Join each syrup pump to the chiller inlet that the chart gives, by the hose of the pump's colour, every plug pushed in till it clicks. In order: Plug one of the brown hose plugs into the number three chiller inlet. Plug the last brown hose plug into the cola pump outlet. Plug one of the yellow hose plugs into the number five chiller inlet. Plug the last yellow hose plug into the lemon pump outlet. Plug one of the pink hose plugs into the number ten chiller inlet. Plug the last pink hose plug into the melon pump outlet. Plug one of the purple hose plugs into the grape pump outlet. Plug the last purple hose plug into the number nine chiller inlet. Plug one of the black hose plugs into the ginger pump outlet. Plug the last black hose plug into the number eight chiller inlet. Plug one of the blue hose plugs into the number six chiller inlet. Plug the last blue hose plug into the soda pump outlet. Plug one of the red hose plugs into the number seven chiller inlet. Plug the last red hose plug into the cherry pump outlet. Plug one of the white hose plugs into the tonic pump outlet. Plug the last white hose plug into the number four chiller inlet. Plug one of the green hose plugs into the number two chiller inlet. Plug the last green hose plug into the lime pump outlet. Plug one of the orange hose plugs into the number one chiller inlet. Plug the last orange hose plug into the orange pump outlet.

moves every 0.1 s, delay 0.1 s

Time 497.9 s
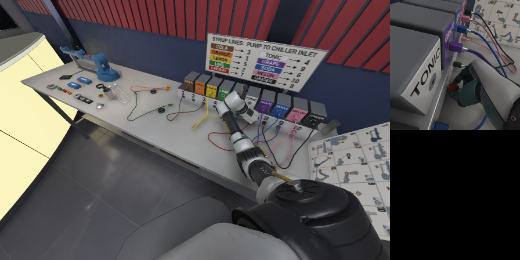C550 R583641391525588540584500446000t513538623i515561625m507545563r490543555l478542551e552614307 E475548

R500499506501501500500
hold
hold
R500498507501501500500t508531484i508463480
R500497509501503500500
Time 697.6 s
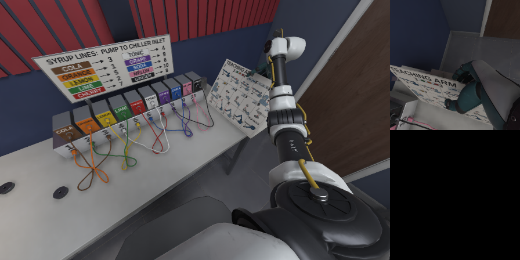C550 R576590422433568529571549550050t515514624i521579625m504580625r488580622l472582609e571579322 E475548

Ri500495500m500495500r500495500l500495500
Rt500504500i500495500m500495500r500495500l500495500
Ri500495500m500495500r500495500l500495500
Rt500503500i500495500m500495500r500494500l500495500
Rt500504500i500495500m500495500r500494500l500495500
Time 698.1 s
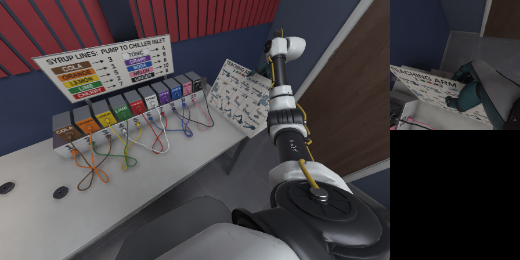C550 R576590422433568529571549550035t515521624i521571625m504571625r488572622l472573609e571579322 E475548

Ri500495500m500495500r500494500l500495500
Rt500504500i500495500m500495500r500494500l500495500
Rt500504500i500495500m500495500r500494500l500495500
Rt499504500i500495500m500495500r500494500l500495500
Rt499504500i500495500m500495500r500494500l500495500
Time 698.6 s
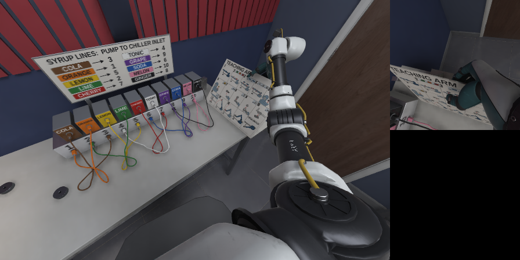C550 R576590422433568529571549550022t516526624i521563626m504563625r488562622l472565609e571579322 E475548

Rt500505500i500494500m500495500r500494500l500495500
Rt500505500i500494500m500495500r500499499l501495500
Rt500505500i500494500m500495500l501495500
Rt500505500i500498500m500495500l500495500
Rt500505500m500495500l500496500
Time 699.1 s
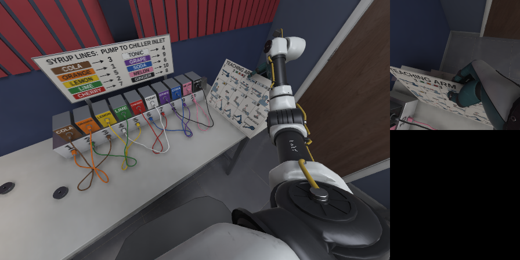C550 R576590422433568529571549550008t515533624i521555626m504556626r487557621l473557609e571579322 E475548

Rt500505500i500500499m500499499
Rt500505500m500500499
Rt500505498i500496498m500496498l500496500
Rt502517493i499489496m500492497r500499500
Rt504529486i499483493m501489495r500497499l501498499
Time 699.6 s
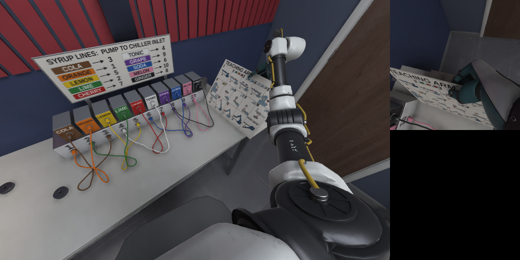C550 R576590422433568529571549550000t515539625i521554625m504554626r487558621l472553610e571579322 E475548

Rt504533483i499483493m501489495l502497499
Rr501497499
Ri498483492l501498499
Rl501497499
Rt505532483r500499500
hold
